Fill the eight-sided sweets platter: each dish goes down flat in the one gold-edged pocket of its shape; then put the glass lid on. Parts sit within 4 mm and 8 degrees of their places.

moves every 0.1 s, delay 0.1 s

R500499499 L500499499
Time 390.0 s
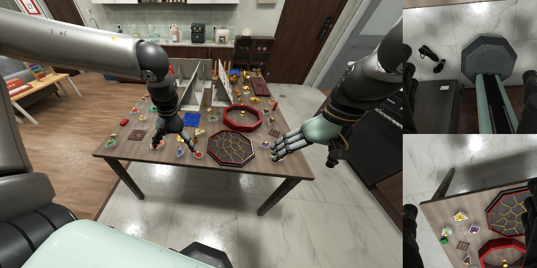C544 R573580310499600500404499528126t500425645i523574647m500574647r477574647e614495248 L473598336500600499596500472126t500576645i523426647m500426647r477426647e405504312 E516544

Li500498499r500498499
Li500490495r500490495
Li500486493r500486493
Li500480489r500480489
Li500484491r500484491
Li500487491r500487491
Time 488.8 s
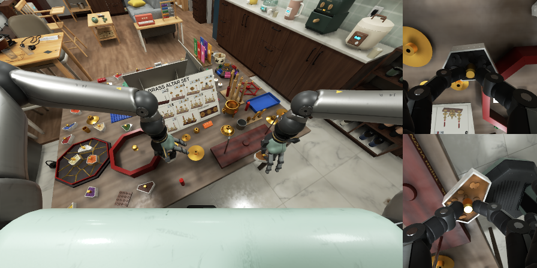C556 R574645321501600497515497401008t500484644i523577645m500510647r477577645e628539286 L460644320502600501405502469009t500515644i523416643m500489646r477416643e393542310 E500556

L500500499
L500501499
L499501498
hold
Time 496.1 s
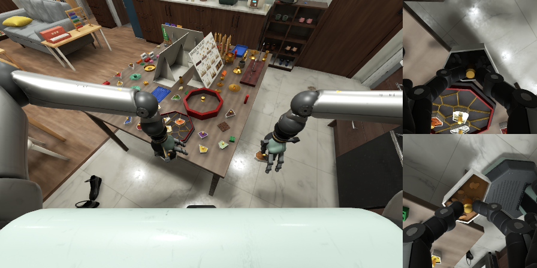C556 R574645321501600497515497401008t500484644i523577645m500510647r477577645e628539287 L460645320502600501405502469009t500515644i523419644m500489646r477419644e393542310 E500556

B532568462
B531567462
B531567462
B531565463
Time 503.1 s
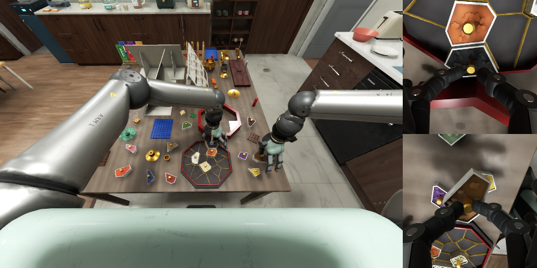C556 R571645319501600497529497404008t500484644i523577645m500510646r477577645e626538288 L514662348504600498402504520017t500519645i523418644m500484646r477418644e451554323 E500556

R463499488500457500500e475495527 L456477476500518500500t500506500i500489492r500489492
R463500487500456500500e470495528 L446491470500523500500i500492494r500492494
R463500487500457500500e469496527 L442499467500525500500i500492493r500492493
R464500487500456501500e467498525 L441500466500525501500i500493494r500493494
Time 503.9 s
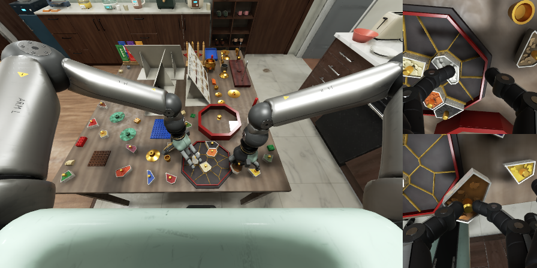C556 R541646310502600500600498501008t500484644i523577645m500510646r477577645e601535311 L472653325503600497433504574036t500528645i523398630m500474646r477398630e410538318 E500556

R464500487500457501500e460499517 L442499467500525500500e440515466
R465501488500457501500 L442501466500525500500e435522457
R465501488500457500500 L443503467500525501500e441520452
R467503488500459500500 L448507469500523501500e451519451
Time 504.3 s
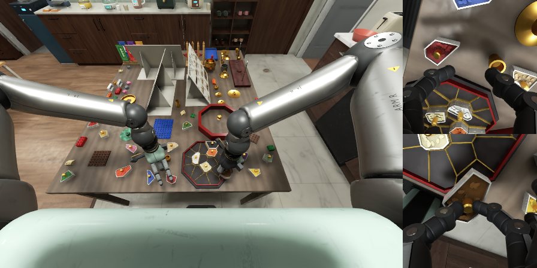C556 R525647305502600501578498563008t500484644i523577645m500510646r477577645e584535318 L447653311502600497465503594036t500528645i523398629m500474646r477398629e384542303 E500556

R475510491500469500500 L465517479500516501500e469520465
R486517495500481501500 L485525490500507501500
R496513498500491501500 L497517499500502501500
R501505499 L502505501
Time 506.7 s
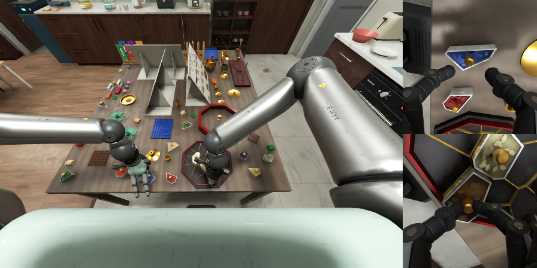C556 R513665302503600505536494593008t500484644i523577645m500510646r477577645e565548324 L432661302501600497489503599036t500528645i523398629m500474646r477398629e370551289 E500556

hold
hold
R501500499t500506498m500491496 L503508498t500497500m500503500
R501501499t500501500m500499500 L504516497t500495500m500505500
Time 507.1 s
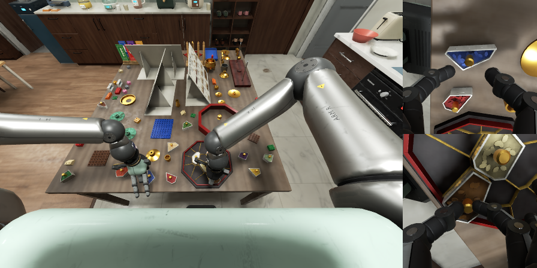C556 R513665302503600505536494593008t500484644i523577645m500510646r477577645e565549324 L432661302501600497489503599036t500528645i523398629m500474646r477398629e370551289 E500556

Rt500499500m500501500 L503517497501500500500
Rt500499500 L501514499t500496500m500505500
Rt500499500m500501500 L501509499t500496500m500505500
R501498499t500499500i500502499m500501500r500502499 L501505499t500496500m500505500
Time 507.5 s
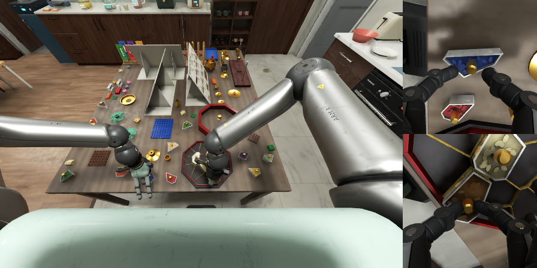C556 R513665302502600505536494593012t500482645i523577645m500512647r477577645e565549324 L433668302501600498489502599027t500523645i523398629m500479646r477398629e372555291 E500556

R501490499t500495500i500505498m500506500r500505498 L501502500t500496500m500505500
R502480500500501500500t500489500i500515493m500511500r500515493 Lt500496500m500505500
R512471503500507500500t500488500i500515492m500513500r500515492 Lt500496500m500505500
R525468506500515500500t500492500i500513491r500513491 Lt500496500m500505500
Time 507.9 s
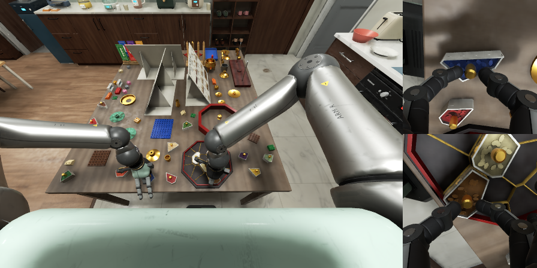C556 R514661302502600505537494593020t500479645i523583643m500516647r477583643e566546323 L433670302501600498489502599017t500519645i523398629m500485647r477398629e372556291 E500556

R540479511500524500500i500512491r500512491 Lt500496500m500505500
R552493516500531500500t500501500i500510492r500510492 Lt500498500m500502500
R557500518499535501500t500501500 Lt500497498i500501501m500506497r500501501
R557500518499536501500i500502498r500502498e566507471 L501497499t500493497i500506505m500513494r500506505
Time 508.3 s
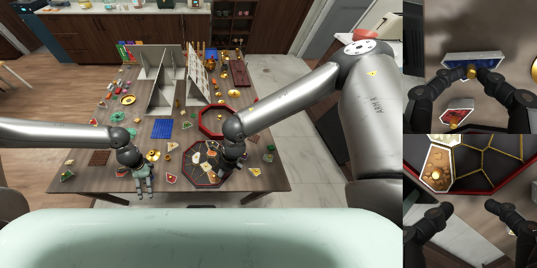C556 R530652308504600504565494575037t500471645i523600631m500526647r477600631e585538319 L433670302501600498489502599011t500517645i523398629m500488647r477398629e372556291 E500556

R557500517500535500500i500503497r500503497e561508467 L501486499t500489495m500518491
R557500517500535500500i500503497e557511462 L501471499i500506505m500516493r500506505
R557499518500536500500e550513460 L501453499500499501500t500489496i500506505m500516493r500506505
R557500517500535500500 L507445498500496501500i500507505r500507505
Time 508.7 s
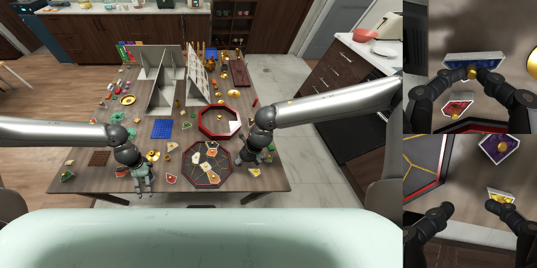C556 R554653316504600501595496531037t500472645i523600632m500526647r477600632e613542304 L433664302501600498489502599009t500516644i523403634m500490646r477403634e371553290 E500556

R557500518501535500500i500503498 L528459501500483500500i500507505r500507505
R557501519501535500500 L550479503499468500500i500507504r500507504e541489545
R555505519500534500500i500504496 L563492504499461500500i500507504r500507504e557496555
R551510517500530500500i500502498 L567497504500459500500i500507504r500507504e563501551
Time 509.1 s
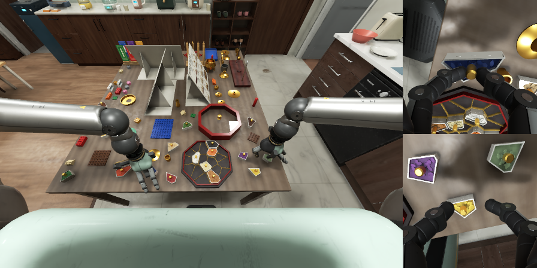C556 R579653324503600499598496478037t500472645i523600631m500526647r477600631e629545288 L444647303501600498464502593009t500515644i523410639m500489646r477410639e378545299 E500556

R532517510501519500500 L566500503500458500500i500507504r500507504e565506543
R511521502501508500500e501515499 L565500501500458499500e568500535
R500514498e499513501 L563499501500458499500e570494527
L563498503500458499500e568499519
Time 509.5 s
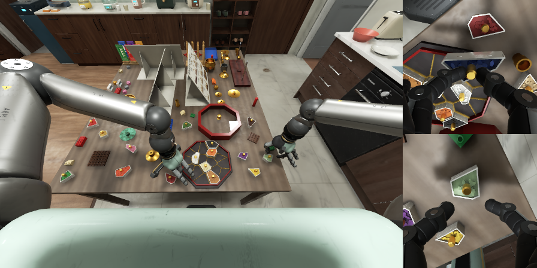C556 R593660329502600498586497449037t500472645i523602629m500526647r477600631e631549281 L472647304501600498417502555009t500515644i523418644m500489646r477418644e406545317 E500556

L564499503500458499500e565502513
L565499502500458499500e565499508
R499499500 L566498503501458499500e566502502
L563502502501459500500e561511498
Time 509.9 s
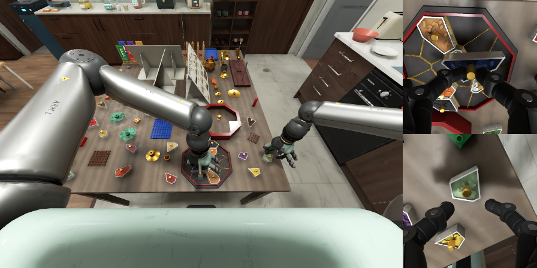C556 R593661329502600498586497449037t500472645i523603629m500526647r477600631e632550281 L501647306502600500400502496009t500515644i523419644m500489646r477419644e436544324 E500556

L556510502500463499500e552518495
L547520502500468499500
L527527501501481499500
L508529500
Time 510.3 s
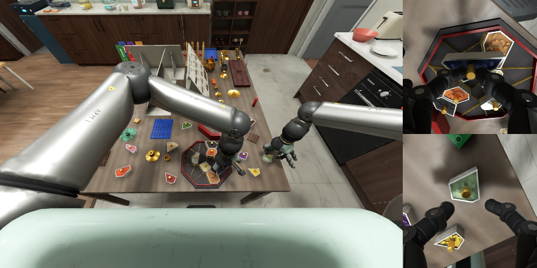C556 R593662329502600498586497449037t500472645i523603629m500526647r477600631e631550282 L526652307501600500417501444009t500515644i523419644m500489646r477419644e459551322 E500556

L498518500501499499500
L497506499
hold
hold
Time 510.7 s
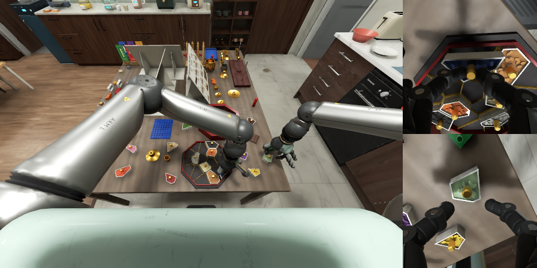C556 R593662329502600498586497450037t500472645i523603629m500526647r477600631e631550282 L528660307502600501421502439009t500515644i523419644m500489646r477419644e462557320 E500556

hold
hold
R498498499 L498498499
R497498499 L497498499
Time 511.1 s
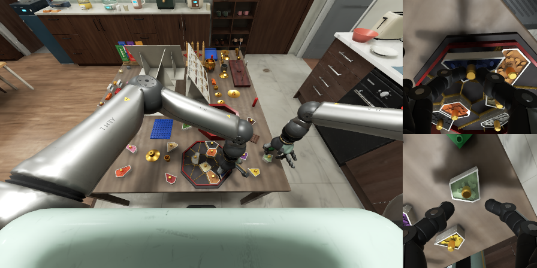C556 R593662329502600498586497449037t500472645i523603629m500526647r477600631e631550282 L528660307502600502420502439009t500515644i523419644m500489646r477419644e462557321 E500556

hold
hold
hold
L500502500
L500505500499499500500
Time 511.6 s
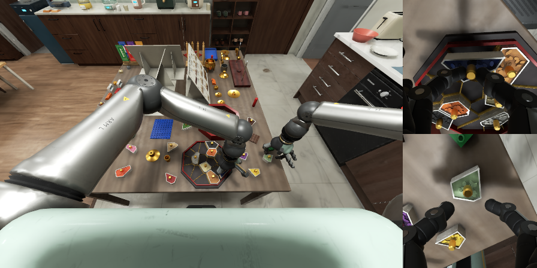C556 R593662329502600498586497450037t500472645i523603629m500526647r477600631e631550282 L528660307502600502420502439009t500515644i523419644m500489646r477419644e461557321 E500556

L500509500
L499511499
L499511498
L499510499
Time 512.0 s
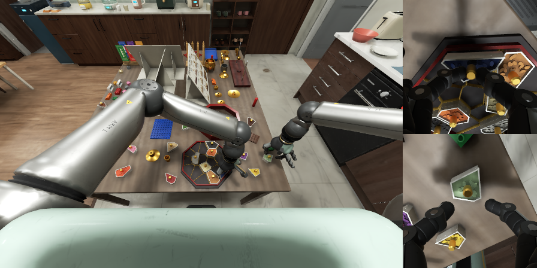C556 R593662329502600498586497450037t500472645i523603629m500526647r477600631e631550282 L528664307502600500421502439009t500515644i523419644m500489646r477419644e462560320 E500556

L499507500
L499504499
hold
hold
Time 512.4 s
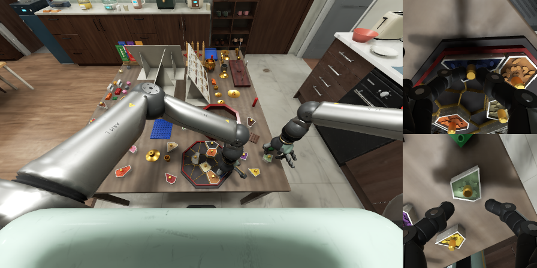C556 R593662329502600498586497450037t500472645i523603629m500526647r477600631e631550282 L528667308502600501421502439009t500515644i523419644m500489646r477419644e462562320 E500556

L499499499
hold
R499500499t500502500m500497499r500503498 Lt500492497i500501500m500512495r500501500
R500505502t500505500m500494499 L499500499t500497499m500504498
R501510505m500494500 Lt500501500i500499500m500499500r500499500
R501513504t500505500 Li500499500r500499500
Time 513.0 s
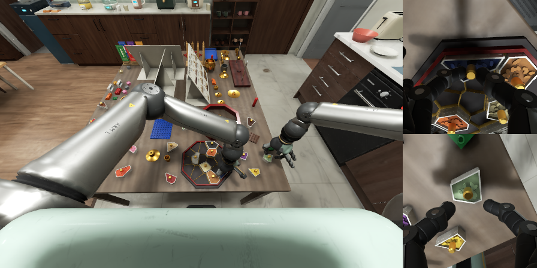C556 R593663330502600498586497450031t500474645i523603629m500523646r477602630e631551283 L528668308502600501421502439010t500516644i523421644m500488646r477421644e462562320 E500556

R500513500t500505500m500496500 Lt500501500
R499509499t500505500m500495500 Lt500501500m500499500
R499505499t500505500m500495500 L499497499t500503500m500497500
Rt500505500m500495500 L499488499t500508500i500493496m500490500r500493496
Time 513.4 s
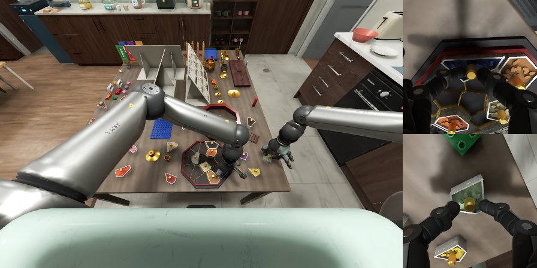C556 R593668330502600498586497450021t500479645i523603629m500518647r477603629e629553285 L528667308502600501421502439013t500518645i523419644m500487646r477419644e462563320 E500556

Rt500505500m500495500 L497477500t500511500i500488493m500488500r500488493
Rt500505500m500495500 L485468503i500487492m500489500r500487492e483476507
Rt500505500m500495500 L469465507t500505500i500489492r500489492
Rt500501500m500498499 L453476512i500492494m500497500r500492494
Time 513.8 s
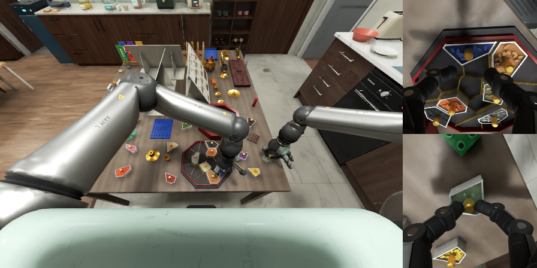C556 R593668330502600498586497450011t500484645i523603629m500513647r477603629e629553285 L523656309502600501421502439034t500527645i523408638m500476646r477408638e458556321 E500556

Rt500504498i500498502m500492496r500498502 L441491515i500492493r500492493
Rt500508496i500494505m500485493r500494505 L435500517i500493494r500493494e440493502
R499497499t500511495m500482492 L436500517e440492497
R500487499i500494505r500494505 L437499517e439493492
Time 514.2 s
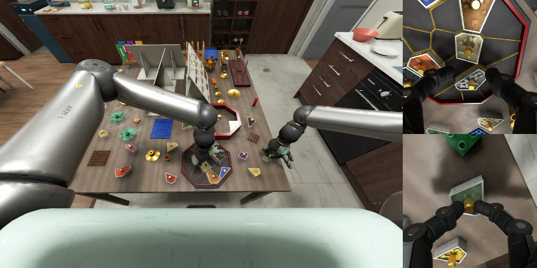C556 R593668330502600498586497450009t500485645i523600632m500512646r477600632e630553284 L499652316502600501421502439036t500528645i523399631m500474646r477399631e435550324 E500556

R500474499t500511496i500494505r500494505 L436499516e439493487
R497458499501501500500i500494505r500494505 L436500516
R492449498500504500500i500493505r500493505 L435500517501500500500
R474461493500517500500r500494504 L435500516e448494474
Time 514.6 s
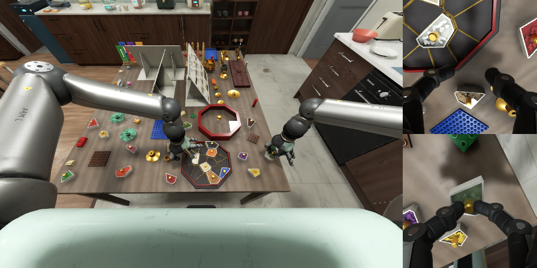C556 R593656330502600499586498448008t500485644i523593637m500511646r477593637e632549281 L471654324502600501421502439036t500528645i523398629m500474646r477398629e408548318 E500556

R454478488500531500500 L436499517e453493472
R443492486499538500500i500497502r500496502 L437499517e456494470
R441497486500540500500i500496502r500496502 L436499517e461497469
R440500484500542500500 L435500518e465498469
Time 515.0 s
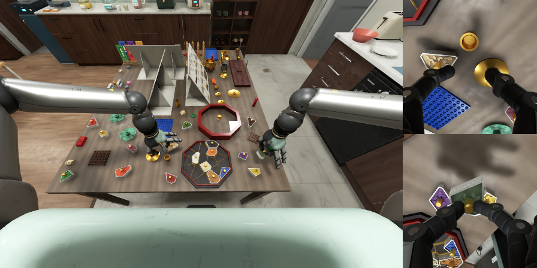C556 R573647326501600498554497416008t500485644i523588640m500511646r477587641e629546287 L444653331502600501421503439036t500528645i523398629m500474646r477398629e386544306 E500556

R439499484500542500500r500495502e466502538 L436500517e472498472
R439499485500542501500i500497502r500495502e459494540 L436499516e476497473
R440499485500542501500i500496502r500495502e456497537 L436499516e480499476
R441499485500542500500r500496502e454503535 L437502517e486503482
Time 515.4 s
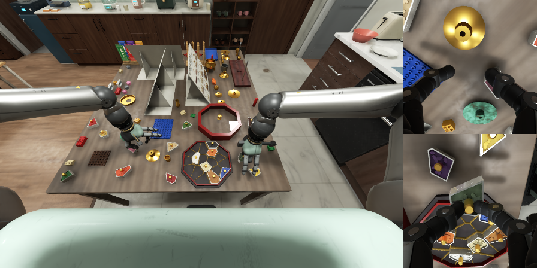C556 R547647320500600498495498400008t500485644i523584643m500511646r477581643e614546303 L416653339502600501421502439036t500528645i523398629m500474646r477398629e373543292 E500556

R443501485500541500500e449500531 L443506516501500500500e492503489
R447508486500538501500e449503526 L462516510e498510497
R455516488500533501500i500498501e455514520 L483524504e501517503
R474523492500520501500 L497517500e502514504
